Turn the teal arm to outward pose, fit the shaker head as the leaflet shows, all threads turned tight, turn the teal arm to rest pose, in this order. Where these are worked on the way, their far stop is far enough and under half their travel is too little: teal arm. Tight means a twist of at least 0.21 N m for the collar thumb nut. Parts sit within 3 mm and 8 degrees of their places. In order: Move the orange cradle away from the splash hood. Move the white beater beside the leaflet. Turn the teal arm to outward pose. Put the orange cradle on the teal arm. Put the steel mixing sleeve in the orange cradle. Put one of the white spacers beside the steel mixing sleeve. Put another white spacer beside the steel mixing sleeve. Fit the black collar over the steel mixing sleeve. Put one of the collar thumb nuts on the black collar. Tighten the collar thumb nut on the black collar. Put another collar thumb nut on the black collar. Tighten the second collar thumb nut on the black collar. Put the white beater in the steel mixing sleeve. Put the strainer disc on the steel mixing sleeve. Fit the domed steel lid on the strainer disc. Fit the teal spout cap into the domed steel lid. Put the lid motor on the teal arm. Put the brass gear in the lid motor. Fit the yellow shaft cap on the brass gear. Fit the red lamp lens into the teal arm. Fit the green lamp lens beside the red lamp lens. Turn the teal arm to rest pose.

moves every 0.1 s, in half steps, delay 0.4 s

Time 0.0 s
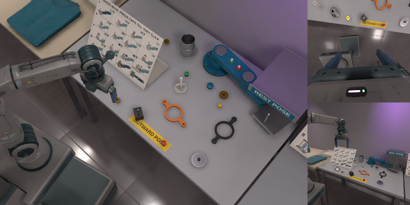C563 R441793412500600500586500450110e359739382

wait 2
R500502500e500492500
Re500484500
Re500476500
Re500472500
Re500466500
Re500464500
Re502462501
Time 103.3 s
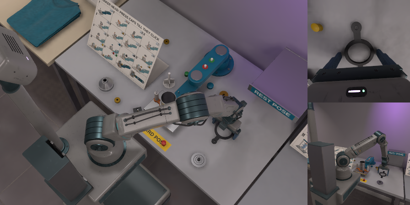C563 R571888414500600500573500431110e523764381

R500500500500500500460
R500500500500500500490
R500500500500500500490
R500500500500500500490
hold
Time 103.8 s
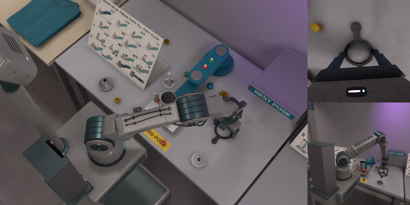C563 R571888414500600500573500431091e523764380

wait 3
R500490500
R500476500
R497456501
R493440503500504500500
R487420506499510502500
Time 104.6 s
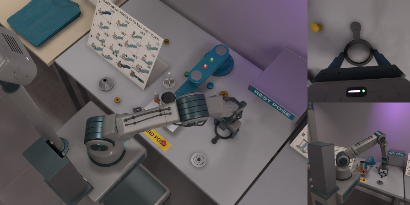C563 R571888414500600500573500431091e523764381

R478406508499516502500
R466406512500524500500
R455414514500530500500
R450430518500534500500e444444506
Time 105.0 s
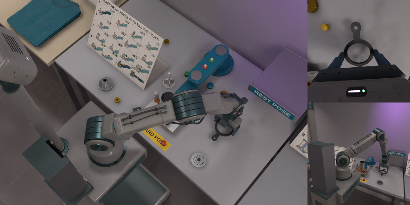C563 R571880414500600500572500431091e520758380

R448444518500536500500
R448456518501536503500
R446462520501536503500
R448468518500536500500
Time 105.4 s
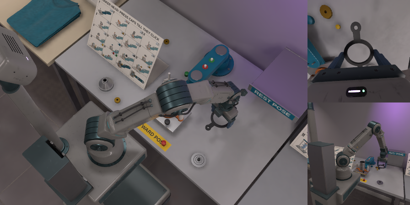C563 R563858417501600500557500418091e508744381

R446470517500536500500
R446470517500536500500
R446470520500536500500
R446470520500536500500
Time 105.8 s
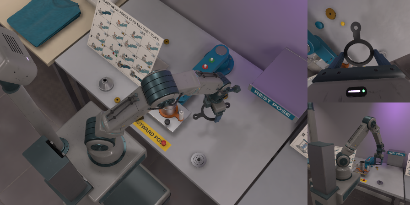C563 R552850421500600500536500407091e497734383

R446470517499538502500
R446470517499538502500
R448472518500536500500
R446472520500536500500
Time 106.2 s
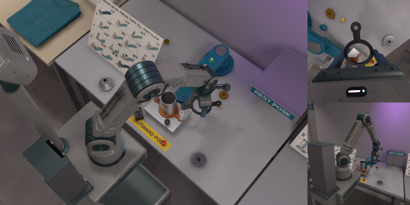C563 R539843425501600500506500400091e486727386

R445470519502536501500
R448472518502536501500
R448476518500536500500
R448484518499536502500
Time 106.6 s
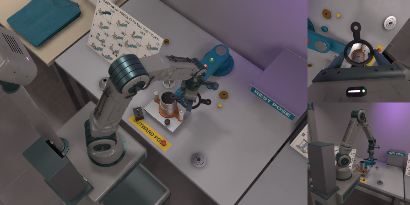C563 R527837428501600500478500403091e474722388

R448496518500536500500
R454518516500530500500
R464536512502524501500
R478546508502516501500
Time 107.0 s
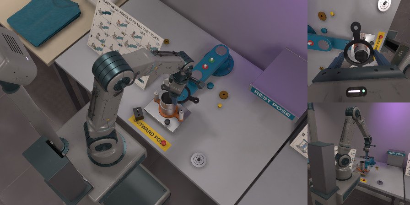C563 R516831432501600500452500412091e463719388

R488546504500508500500
R494538501
R497528501500502500500
R500514500
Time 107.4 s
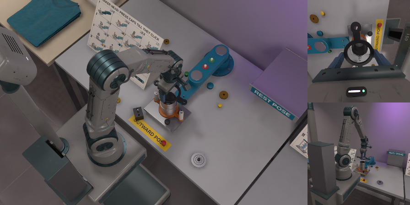C563 R507835435500600500436500423091e459718389

hold
hold
hold
hold
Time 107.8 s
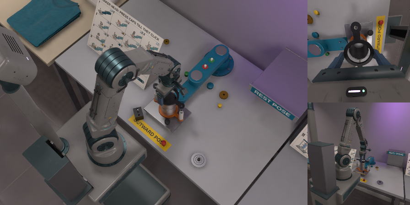C563 R506843436500600500432500426091e465720392

R500502500
R499506502
R499510502
R500510500
R500510500
R500510500
R500512500
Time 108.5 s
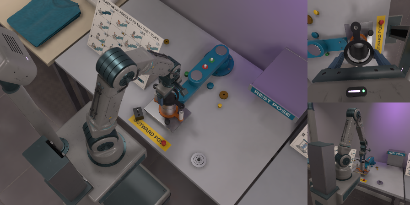C563 R506844436500600500432500426091e466720393

R501512498
R501510498e514504500
R500512500e514504500
R500512500
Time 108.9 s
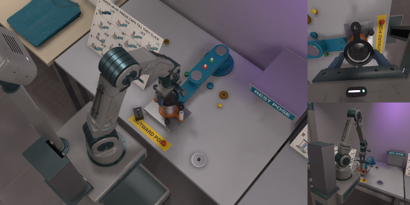C563 R505846436500600500433500426091e467721394

R500510500
R502510501
R502510501
R502510501
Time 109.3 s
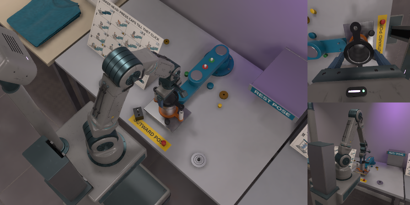C563 R506849436500600500432500426091e470721394

R500510500
R500510500
R500510500
R500510500
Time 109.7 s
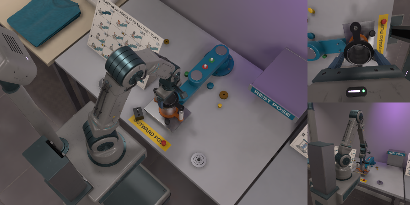C563 R506851436500600500432500426091e472722395

R500510500
R500510500
R500512500
R500512500
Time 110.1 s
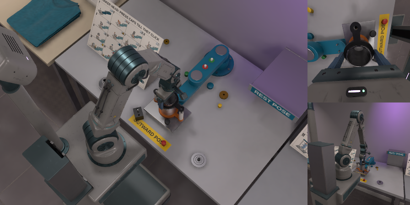C563 R506853436500600500433500426091e474723396

R500510500
R500510500
R500512500
R500510500
